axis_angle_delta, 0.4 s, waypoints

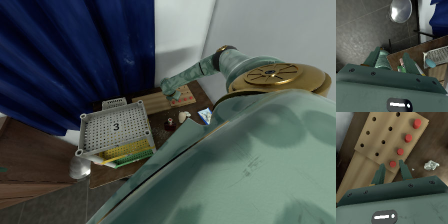R 410 -467 83, 9 -41 -91, -97 -23 0, 38. L 512 328 278, 8 -4 -100, 48 -87 7, 63. Base. Head -47 57. Camera 86 -52 702, 37 -40 -84, -74 -68 0

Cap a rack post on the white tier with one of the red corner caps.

right position: 0.1 0.0 -4.3
base: 0.0 0.0 0.0
